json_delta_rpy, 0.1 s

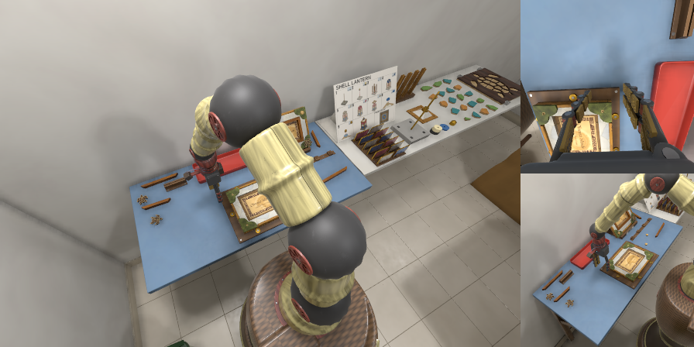R 552 58 79, -1 -1 -100, 100 -10 -1, 67. Base. Camera 39 154 899, 50 -30 -81, -52 -86 0

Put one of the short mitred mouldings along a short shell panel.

{"arm": {"position": {"x": 10.9, "y": 21.8, "z": 0.2}, "rotation": {"roll": -0.1, "pitch": 0.0, "yaw": -0.3}, "grip": 0.23}}
